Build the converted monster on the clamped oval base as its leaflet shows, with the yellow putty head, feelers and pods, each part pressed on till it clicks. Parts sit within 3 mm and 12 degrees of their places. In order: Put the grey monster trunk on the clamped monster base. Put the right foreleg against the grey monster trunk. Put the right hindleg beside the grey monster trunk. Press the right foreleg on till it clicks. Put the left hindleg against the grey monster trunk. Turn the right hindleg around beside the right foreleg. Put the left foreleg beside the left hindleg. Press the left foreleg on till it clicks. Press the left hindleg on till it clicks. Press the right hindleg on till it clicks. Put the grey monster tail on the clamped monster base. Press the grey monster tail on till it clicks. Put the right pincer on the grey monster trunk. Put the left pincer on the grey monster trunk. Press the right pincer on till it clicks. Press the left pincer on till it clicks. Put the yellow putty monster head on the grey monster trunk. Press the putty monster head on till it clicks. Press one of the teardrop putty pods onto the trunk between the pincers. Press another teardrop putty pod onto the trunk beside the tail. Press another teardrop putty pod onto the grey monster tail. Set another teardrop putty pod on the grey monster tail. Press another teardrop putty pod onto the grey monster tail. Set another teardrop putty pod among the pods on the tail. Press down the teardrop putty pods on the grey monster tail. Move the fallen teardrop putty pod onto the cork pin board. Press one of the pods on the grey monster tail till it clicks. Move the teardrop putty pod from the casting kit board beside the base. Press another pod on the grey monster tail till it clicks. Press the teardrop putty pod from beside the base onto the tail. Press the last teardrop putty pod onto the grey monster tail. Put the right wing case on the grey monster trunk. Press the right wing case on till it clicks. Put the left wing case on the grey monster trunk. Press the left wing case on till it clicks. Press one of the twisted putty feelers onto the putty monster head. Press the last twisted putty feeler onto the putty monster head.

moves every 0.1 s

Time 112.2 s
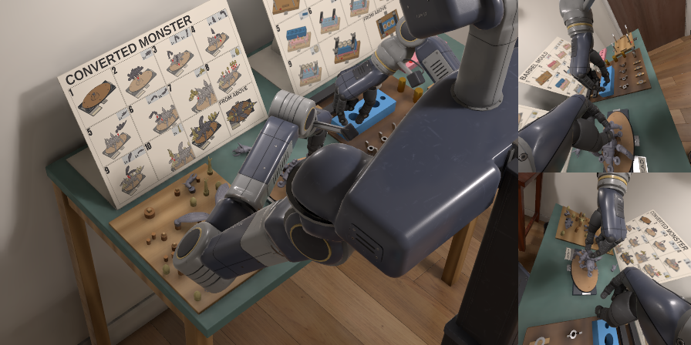C547 R553809577499600499402499480006t515532625i515562626m506544574r490540566l479539560e622794535 L534810553501600500465500406000t515463624i516442625m507455563r490457556l478458551e485780464

R501499499501499499500 L505528500
L499522498
L499514498e501503495
L500506498
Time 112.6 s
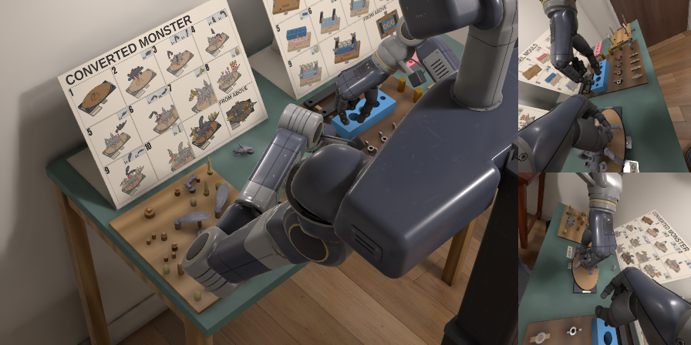C547 R553809577500600500402500479006t515532625i515562626m506544574r490540566l479539560e622794536 L535820553500600499466499406000t515463624i516442625m507455563r490457556l478458551e487783463

hold
hold
hold
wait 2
R500499498
